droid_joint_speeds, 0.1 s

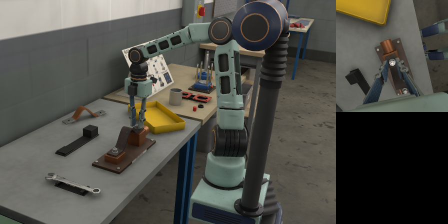R joints 66 18 55 107 -16 64 94, 433 -140 106, 0 0 -100, -99 16 0, 25. Torso joints 252. Base. Camera -143 1113 704, 31 -88 -37, -93 -36 7

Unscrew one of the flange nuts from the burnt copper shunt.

[-0.02, 0.01, -0.01, -0.01, 0.00, 0.01, 0.04, 0.93, 0.000, 0.000, 0.000, 0.00]
